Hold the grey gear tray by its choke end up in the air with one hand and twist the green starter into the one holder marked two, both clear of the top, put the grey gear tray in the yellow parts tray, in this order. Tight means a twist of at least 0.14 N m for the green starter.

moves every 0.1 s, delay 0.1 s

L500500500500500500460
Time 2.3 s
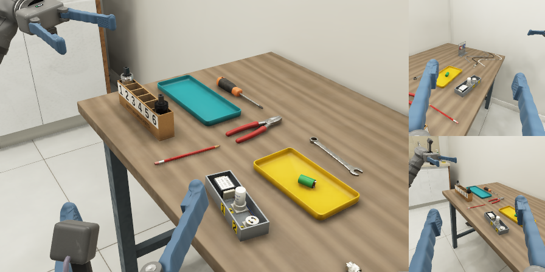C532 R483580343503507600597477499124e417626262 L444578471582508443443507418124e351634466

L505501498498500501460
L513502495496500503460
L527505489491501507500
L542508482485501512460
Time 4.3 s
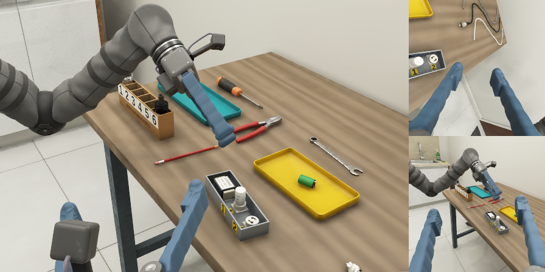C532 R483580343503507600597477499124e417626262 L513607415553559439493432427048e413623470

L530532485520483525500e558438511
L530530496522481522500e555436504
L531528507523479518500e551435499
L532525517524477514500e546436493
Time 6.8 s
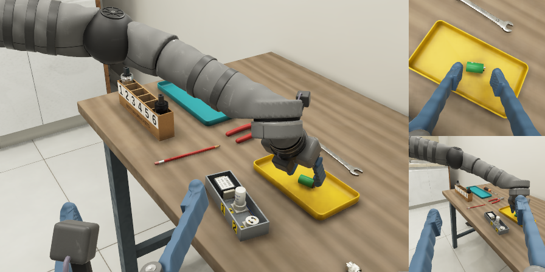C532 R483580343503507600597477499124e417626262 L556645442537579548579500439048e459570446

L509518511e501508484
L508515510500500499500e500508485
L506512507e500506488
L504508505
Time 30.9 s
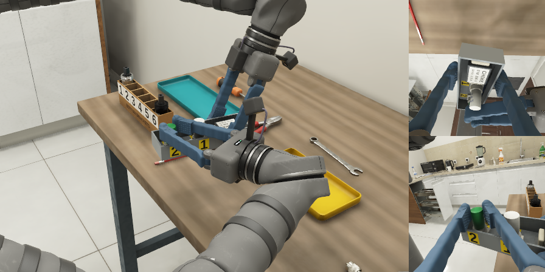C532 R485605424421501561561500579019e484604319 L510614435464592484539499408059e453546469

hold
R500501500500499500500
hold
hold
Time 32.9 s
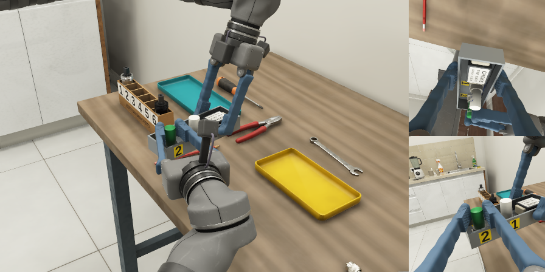C532 R485605425469500595595499531019e464622294 L505614442470592474565499424059e445549483

R501500500500516500500 L494498504500491501500
R501500500500514500500 L495498504500492500500
R501499500500512500500 L495498503500493500500
R501499500
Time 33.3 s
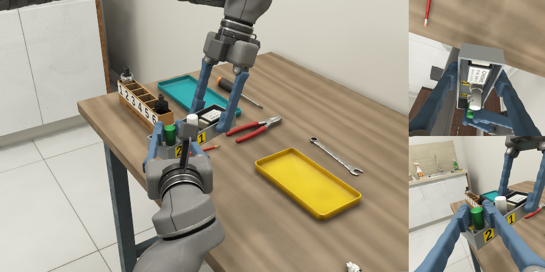C532 R485605425485500599599499515019e458625289 L503614443473592471572499430059e442550488

R501498500500505500500
hold
hold
hold
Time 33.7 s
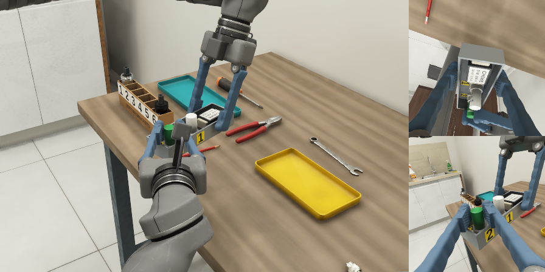C532 R485605425490500599599499510019e456625287 L502614444473592470573499432059e440550489

hold
R501499501500501500519
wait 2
L500500500500499500500
hold
L500499501
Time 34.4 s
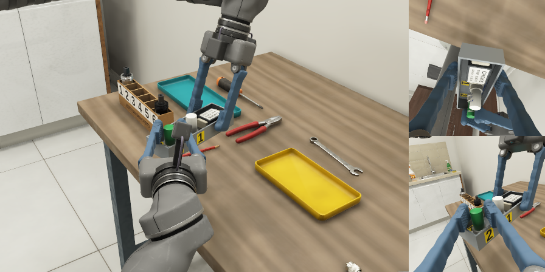C532 R486605425490500600600499510035e456625287 L502614443473592470574499433059e440551489

hold
R500500499
R500498499
R500495498
R500491497 L501499500
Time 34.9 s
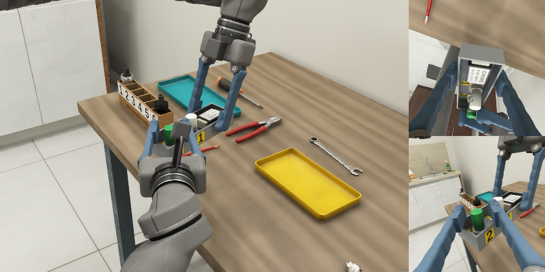C532 R486605425491500600600499509038e456625287 L502614444474592470574499433059e440551489

R500487496 L502499500500498500500
R500485495 L507500499500494500500
R500483495 L514502497500487500500
R501482495 L523504495499479500500
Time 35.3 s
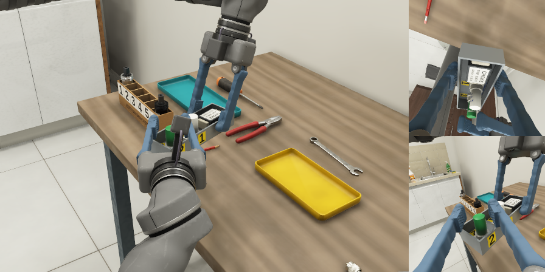C532 R486601424491500600600499509038e458624286 L503614444474592469575499434059e440551489

R501480496 L532507494499472500500
R500481498 L538510496499467499500
R500484499 L542512498499465499500
R500489500 L544515502499464499500
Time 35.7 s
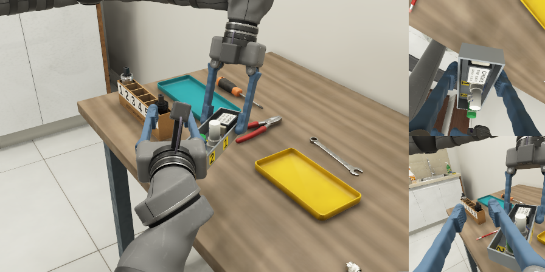C532 R486595422491500600600499509038e460621285 L512616442484592463591499458059e442555487

L545518505499463499500e505523490
L546520509500463499500
L546522512500463498500
L545524516500463498500
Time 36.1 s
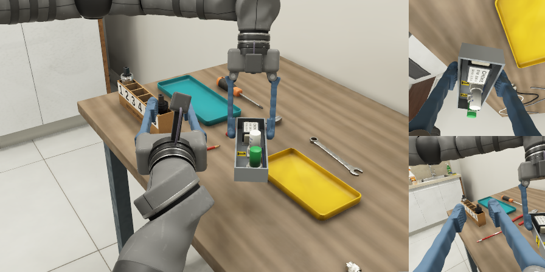C532 R486592422491500600600499509038e462621285 L526622443500591459600499497059e444562484

L544527519500463498500
L543530522500464498500
L540532524500465499500
L534530522500470499500
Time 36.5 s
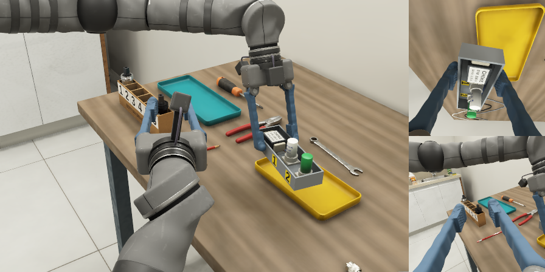C532 R486592422491500600600499509038e462621285 L541631448518591463592497538059e446568479

L526525519500476499500
L518517513500484498500
hold
hold
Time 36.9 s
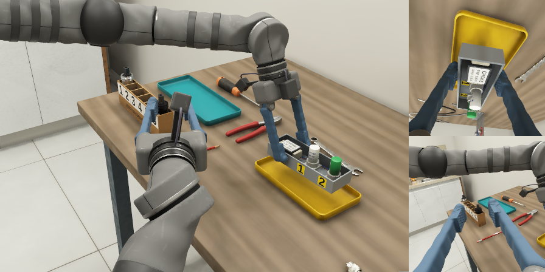C532 R486592422491500600600499509038e462621285 L550640455528591470577497563059e449572473

hold
hold
hold
L500504500
L500509501
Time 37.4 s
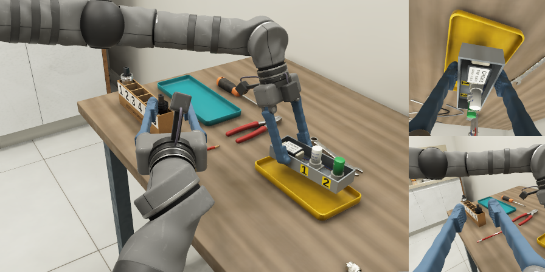C532 R486592422491500600600499509038e462621285 L551641455530591471575496566059e449573472

L500517500
L500520501
L499520500
L499517501
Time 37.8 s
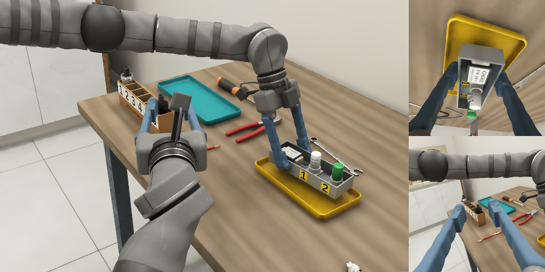C532 R486592422491500600600499509038e462621285 L552646456530591471575497565059e450575470

L500511500
L500507500
hold
hold
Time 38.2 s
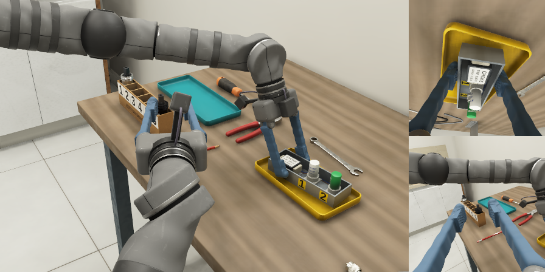C532 R486592422491500600600499509038e462621285 L551651456530591471575496565059e450577468

hold
L500500500500500500512
hold
hold
hold
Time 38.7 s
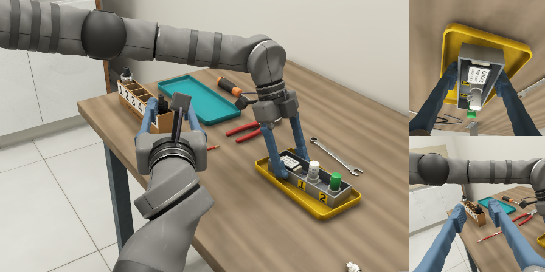C532 R486592422491500600600499509038e462621285 L551651456530591471575496566062e450577468

hold
L500501501
hold
L500500500
L500497500
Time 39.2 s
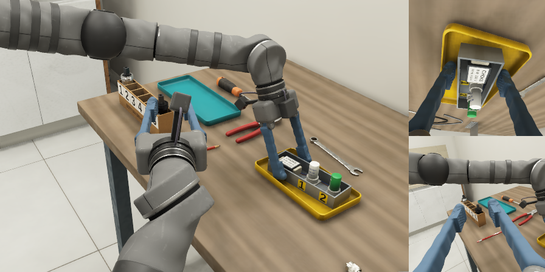C532 R486592422491500600600499509038e462621285 L551651456530591471575496566071e450577468

L498491501
L497484504
L494473506
L492462508
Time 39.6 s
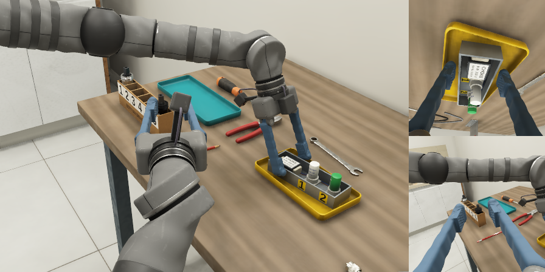C532 R486592422491500600600499509038e462621285 L551648456530591471575496566071e449576470

L490451510
L489447510
L490453509
L492464507
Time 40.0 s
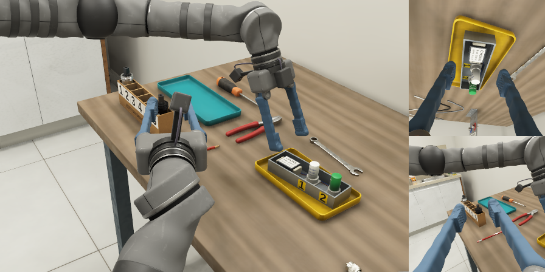C532 R486592422491500600600499509038e462621285 L548632459530591471575496566071e445570480

L495479504
hold
hold
L500499500
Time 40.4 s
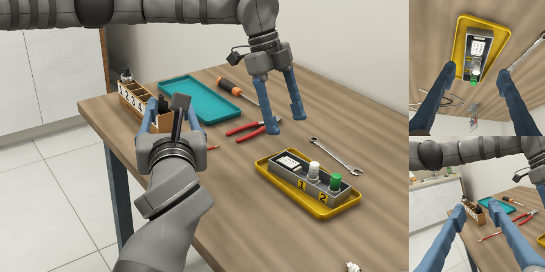C532 R486592422491500600600499509038e462621285 L546625461530591471575496566071e443566484

hold
hold
L500500500
hold
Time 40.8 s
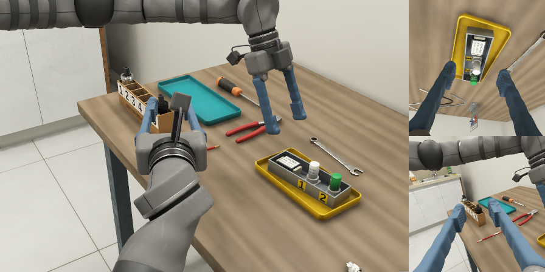C532 R486592422491500600600499509038e462621285 L546625461530591471575496566071e443566484

hold
hold
hold
hold
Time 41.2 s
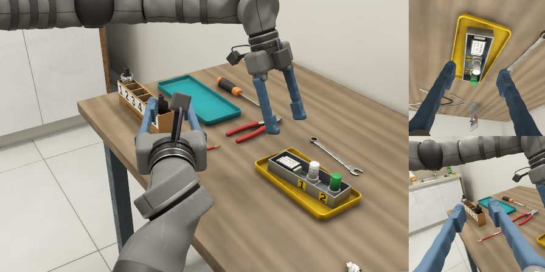C532 R486592422491500600600499509038e462621285 L546625461530591471575496566071e443566484

done
